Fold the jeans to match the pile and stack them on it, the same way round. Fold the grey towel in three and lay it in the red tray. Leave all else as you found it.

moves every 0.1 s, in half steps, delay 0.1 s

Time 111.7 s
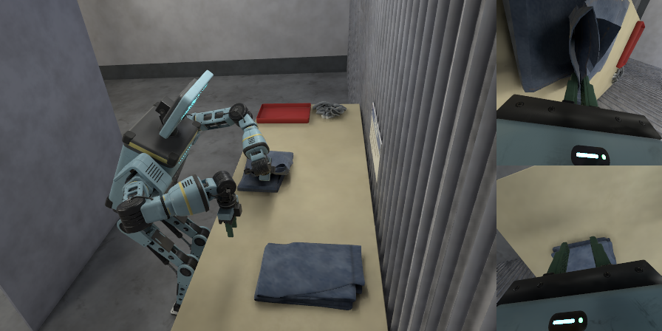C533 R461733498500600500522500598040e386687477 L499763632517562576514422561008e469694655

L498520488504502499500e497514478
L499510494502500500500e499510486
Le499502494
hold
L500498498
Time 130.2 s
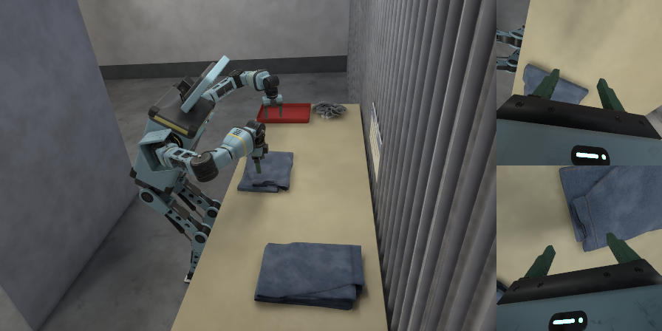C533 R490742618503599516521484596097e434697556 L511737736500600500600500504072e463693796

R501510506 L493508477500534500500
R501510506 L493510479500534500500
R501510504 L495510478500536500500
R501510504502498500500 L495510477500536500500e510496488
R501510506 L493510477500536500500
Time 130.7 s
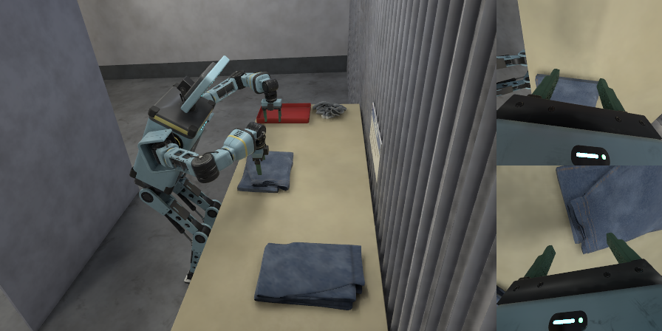C533 R490744619503599516521483596097e435699556 L510740730500600500596500474072e465694794

R501510506 L493508477498536500500
R501512506 L495510478498536498500
R501512504 L495512478498536498500
R501512504 L495512477496536499500
R501512504 L495514475496536499500
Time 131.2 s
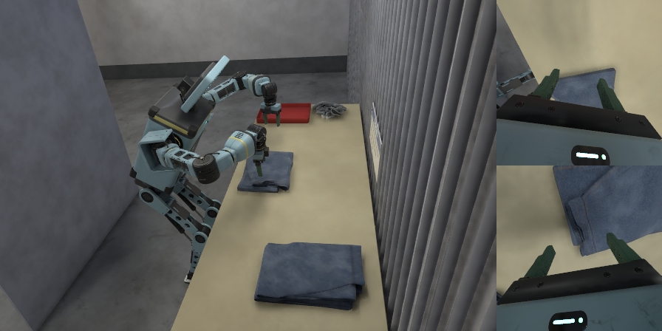C533 R491748620503599517521483596097e435700557 L508743723501600498579498439072e468695791

R501512506 L493514477495534497500
R501512506 L493514477495534497500e505500493
R501512506e500500500 L495516477498536498500
R501512506 L495516477498536498500
R501512506 L493518477496536499500
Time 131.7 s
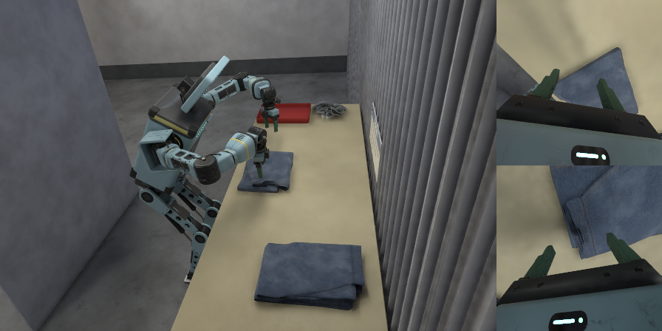C533 R491751622504598517521483596097e436702557 L506746717501600494557495418072e469695789

R499516504 L493522479496536499500
R501514506 L495518477495536497500
R501514506 L495520477496536499500
R501514506 L493520477498536498500
R501514506 L493522477498534498500
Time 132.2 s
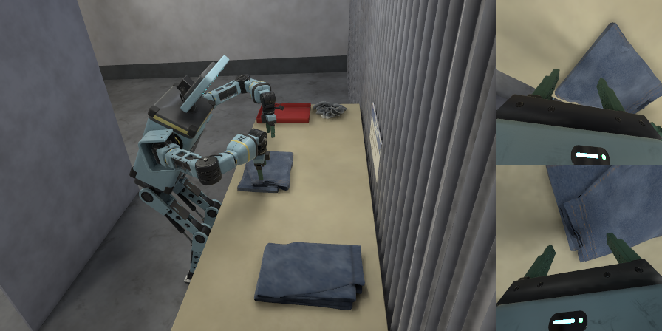C533 R491755623503599517521483596097e437703558 L505752711500600490526491404072e471698787

R501514506 L495522477495534497500
R501514504 L495522477495536497500
R501516504 L493522479498536498500
R501516506 L493522479498534498500
R501512506 L496518480496528499500
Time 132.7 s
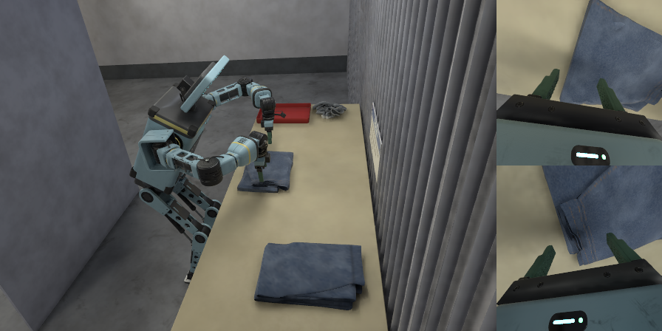C533 R491759625503599517521483596097e438705559 L503758705498599488492488401072e474702784

R501508504 L497512486498520498500
L499506494500510500500
hold
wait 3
L500500502
hold
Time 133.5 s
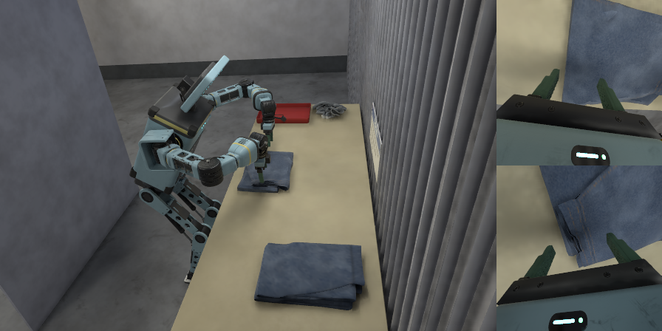C533 R492760625503599517521483596097e438706559 L502760702497599487480486403072e475704782

hold
hold
R498512500500500500497 L500512500e500498500
R496524501 L500526502e499506504
R492538502500502500500e497514497 L500538502e500514502
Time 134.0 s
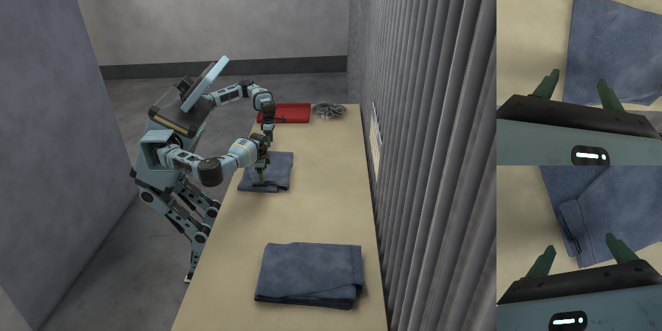C533 R491763625503599517521483596094e438708559 L502763703497599487480486403072e475705782

R490546502e497516497 L500548502e500520500
R493550504e498520498 L500554500498502498500e500522502
R490552502 L498556502
R492540502 L500542502
R494528501500502500500 L500530502
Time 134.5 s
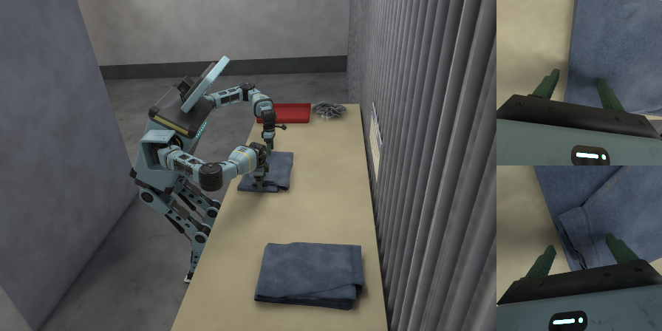C533 R489776626504599516521483596094e438713559 L503776703497599486479486403072e475710782

R496514501 L500516502
R500504500
L500500500
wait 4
R500502502 L500502500
R500506502 L500506500
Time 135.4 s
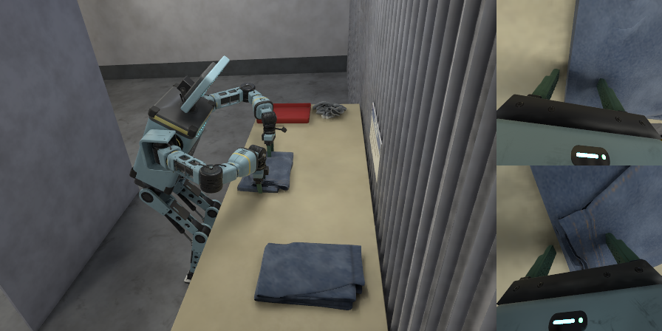C533 R489778626504599516522483596094e438714559 L503778703497599486479485403072e475711782

R500508502 L500506500
R500508502 L500506500
R500508500 L500506500
R500508500
R500508502 L500504500
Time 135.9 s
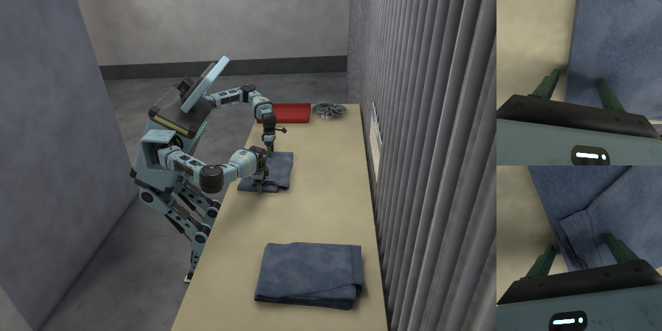C533 R489780626504599516522483596094e438715559 L503780703497599486479485403072e475712782

R500508502 L500504498
R500506502 L500506500
hold
R500506502 L500504500
L500504500
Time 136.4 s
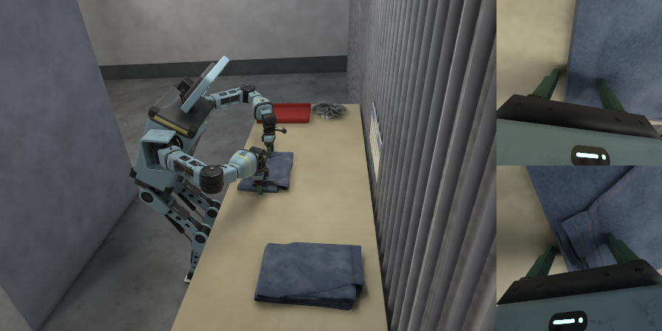C533 R489781626504599516522483596094e438715559 L502780703497599485479485403072e475712782

L500506500
hold
R500508502 L500506500
hold
hold
R500506502
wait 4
R500506502498498500494 L502506500504498501496
R501506504 L502506498
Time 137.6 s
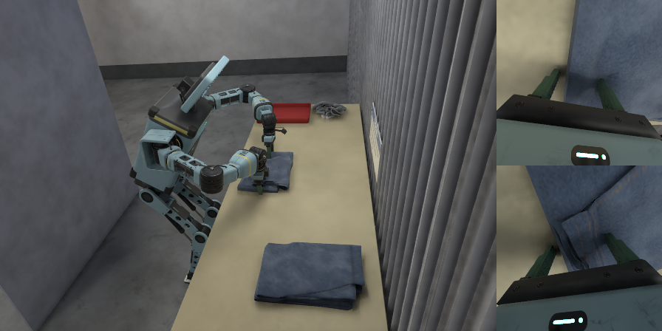C533 R489781626504599516522484596094e439715560 L502781703497599485479485403072e476713782

R501506506502500500492 L499506496500500500491
R501506506 L499506496
R501506504500500500494 L500506498500500500496
R501506506502500500500 L499506496
R501506504502500500494 L499506496500500502495
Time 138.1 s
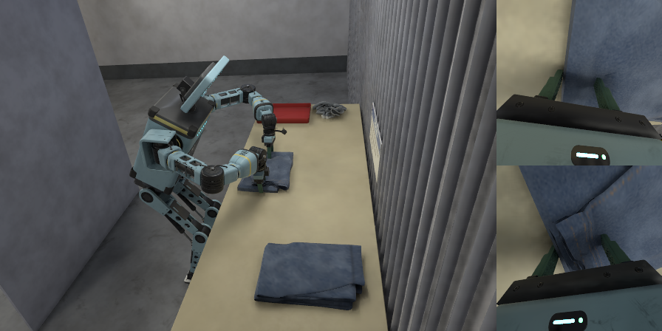C533 R489781628504598517522482596077e439716560 L502781702497599484480484403059e476713781

R501508506 L499506494498500502500
R501508506500500500494 L499508496498500500495
R502506508502500500500 L499506496498500500500
R501506506502500502493 L500508498498500500495
R501508506504500501500 L499508496498500500500
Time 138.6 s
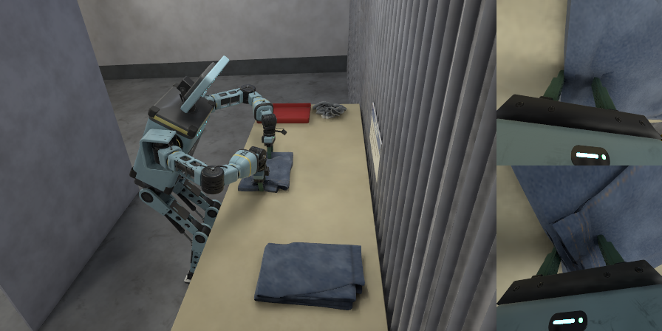C533 R490781630505598520522479595061e439717560 L502781700496598481480481404046e476714782

R501508504504500499494 L499508496498500502495
R501506506 L499506494497500503500
R501508506502500500493 L499506496496500501494
R502506508504500499500 L499506496496500501500
R501508506506500501493 L499508496496500501495
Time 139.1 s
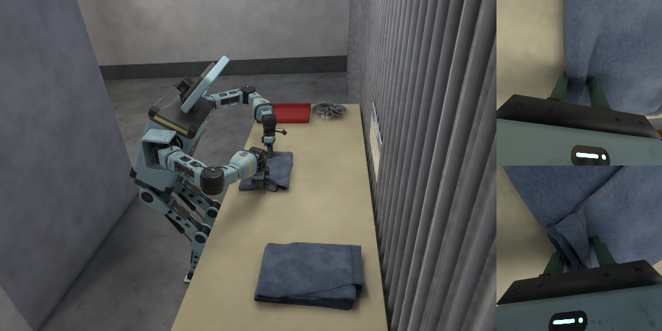C533 R490781632506597524522476595049e439718560 L502781699495597477480477405037e475714782

R501508506506500501500 L499506496496500501500
R501508506506500499493 L500506498497500503495
R500506508506500499500 L499506496
R500506508504500501490 L499506494500500500490
R502506510502498502490 L498506492502500500490
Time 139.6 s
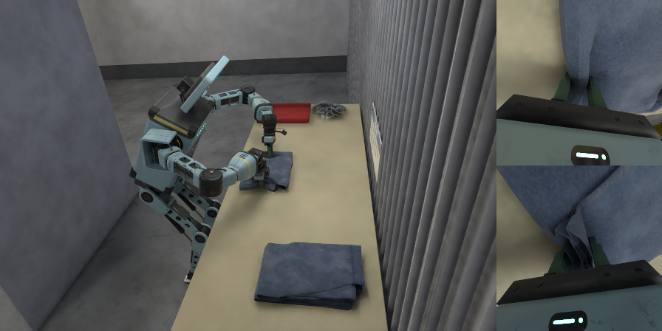C533 R490780633508595530521470593038e437719559 L501781698494596474481473406029e475715783

R502506510500498500490 L498506492502502500490
R502504508500500500490 L499506494500502500490
R501506504500500500490 L500508498500500502491
R501508504500500500490 L500508498502500502491
R500508502500500500490 L500510500502500500492
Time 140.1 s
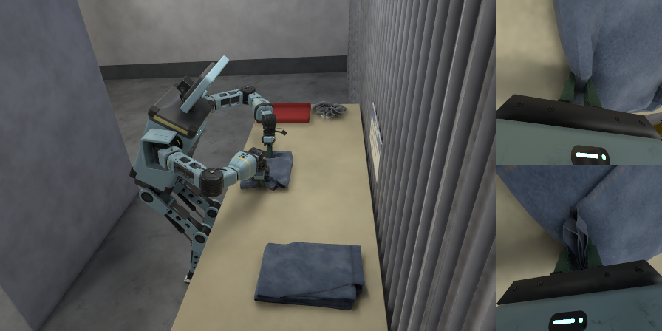C533 R490780634508595531521468593024e438719559 L501780696494596473480473406016e475715782

R500508502500500502490 L500510500502500500492
R500508502498500502490 L500508500502500502492
hold
hold
L500508502500500500500
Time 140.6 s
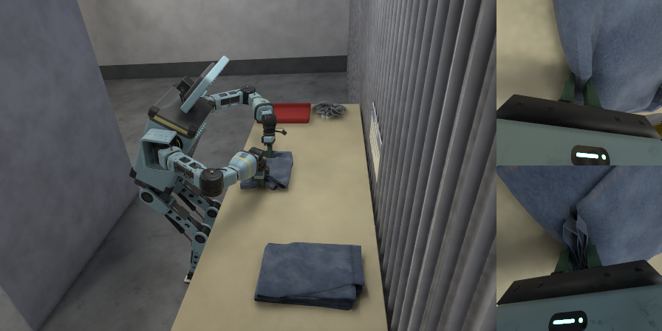C533 R491780634507595531521468592023e438719559 L501780696494596474480473406016e475715782

hold
hold
R501500504496500501500 L500500498
R502490508494500501500 L499490496504500499500
R502478508492500502500 L499478494
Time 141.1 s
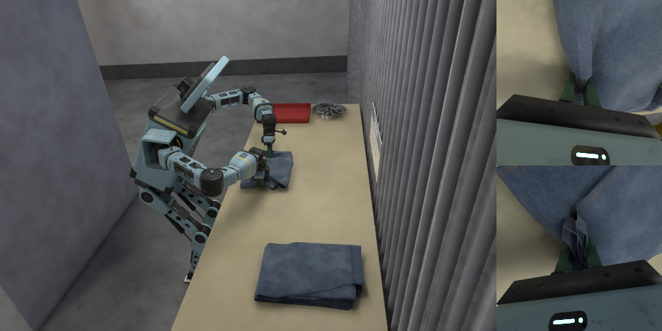C533 R491779635507595529521470593022e439718560 L501779696494596474480473406015e476714781

R502468508492500502500 L498466492504500499500
R502460508494498501500 L498458492
R501458506494498501500 L499456494502500500500
R503456503494500501500 L501456494504500499500
R503456503494500501500 L501456496
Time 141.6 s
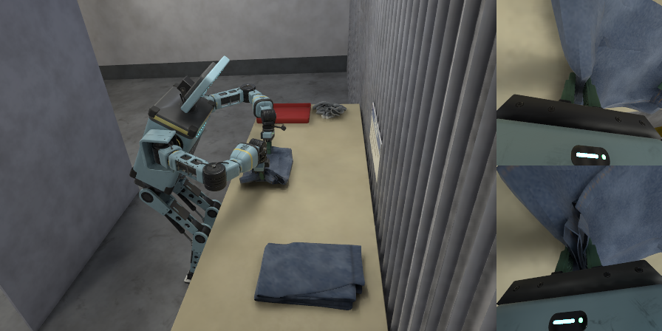C533 R491769637505597523521476595022e442712563 L501769695495597477480477405015e477710779

R502456502494500501500e508468509 L503456497504500499500e504472489
R502458502494500501500e506468509 L502456498e504470491
R504456499496500501500e506472509 L502456498504500499500
R504456499496500501500 L502458498
R502456500496500501500 L502456498504500499500
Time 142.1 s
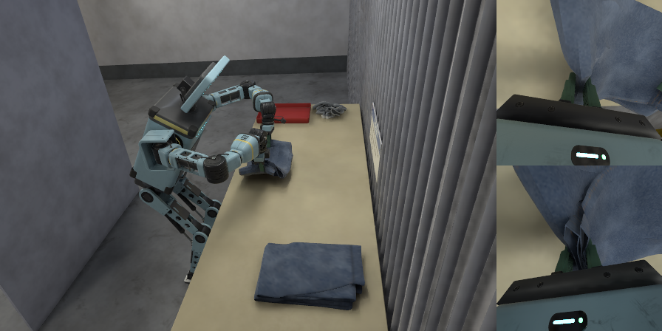C533 R492757637504598519522480596022e444705566 L501758693496598480480480404015e478703777

R502456502494500499500 L502456498
R502456502 L503456497
R504456499496500501500 L503456497504500501500
R504458499496500501500 L502458498
R502458500496500501500 L502458498
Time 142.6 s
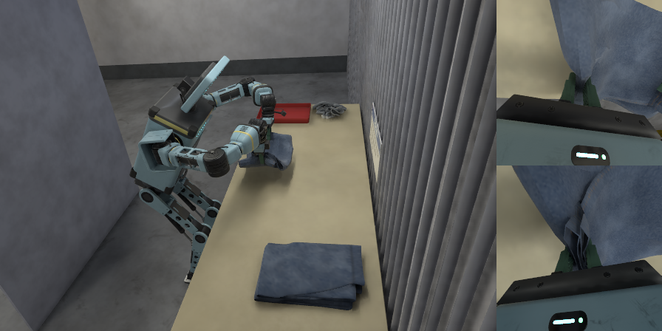C533 R493747638504599516522484596022e445700568 L502747693496598482480482404015e478699775

R502466500496500501500 L502464500502500500500e499476494
R502476500 L500474498
R500486500 L500486498
hold
L500498502
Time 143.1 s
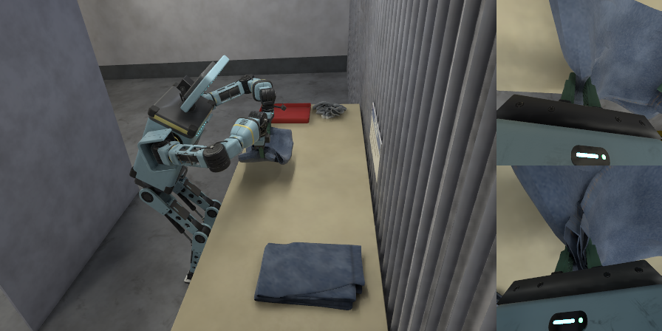C533 R493739638503599514522486597022e446696570 L502739692496599484480483404015e478695773

hold
hold
hold
hold
hold
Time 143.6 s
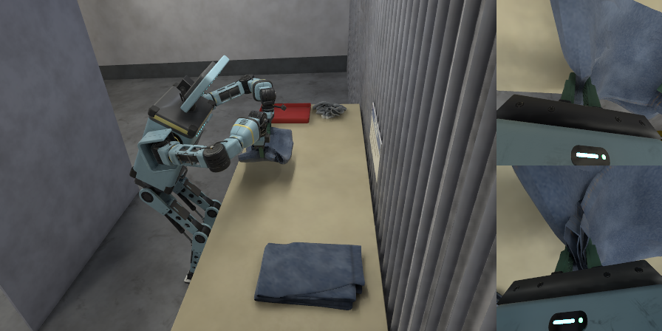C533 R493739638503599514522486597022e446696570 L502739692496599483480483404015e478695774

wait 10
B500499500
B500497501
B500494502
B501491502
B501489502
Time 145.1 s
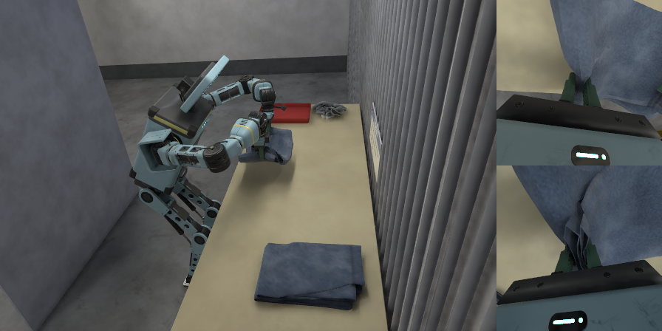C533 R493739636503599514521486597022e446696568 L502739690496599483480483404015e478695772

B501487503
B501486503
B501484504
B501481504
B502479505
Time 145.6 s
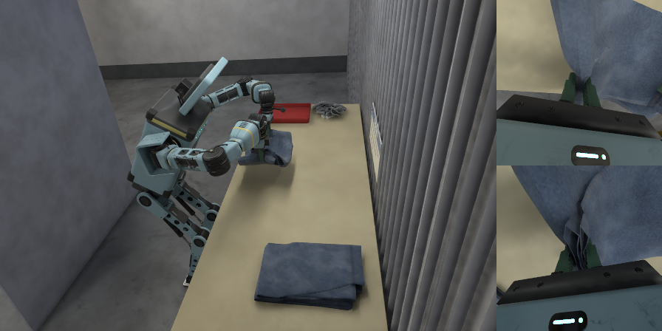C533 R492739630503599514520486597022e446696562 L501739685496599483481483403015e476695766

B502477505
B502476505
B502474506
B502472507
B502470507
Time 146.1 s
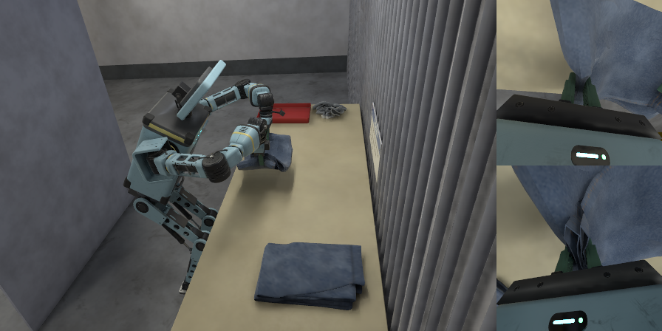C533 R492739619503599514518486597022e447696551 L499739674496599483483483403015e473695756

B502470507
B502468507
B502467507
B503465508
B503464508
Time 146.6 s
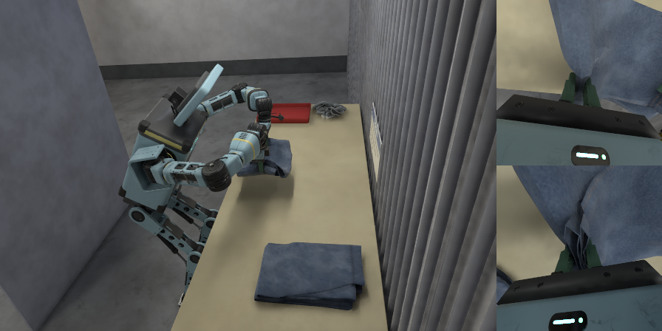C533 R491739605502599514516486598022e448696536 L497739660497599483486483402015e468695741

B503463508
B503463509
B503462509
B503461509
B503461509
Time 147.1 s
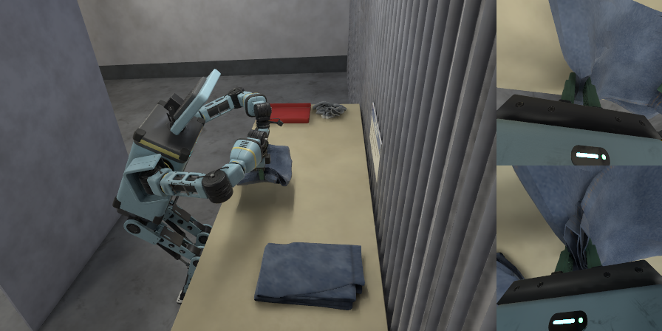C533 R491739587502599514512486598022e451696514 L495739642497599483489483402014e463695720

B503461509
B503460509
B503460509
B503460509
B503461509
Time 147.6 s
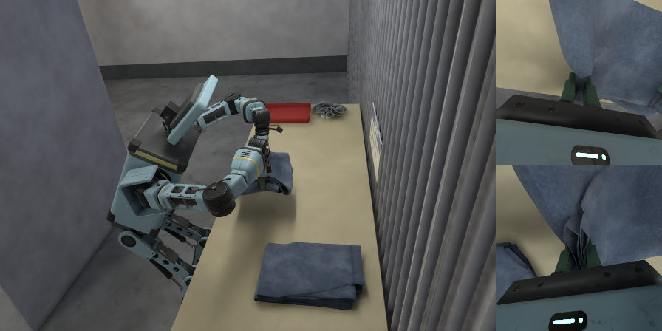C533 R492739571501599514509486599022e453696499 L493739626498599483492483402014e459695705

B503461509
B503461509
B502461509
B502462508
B503463508
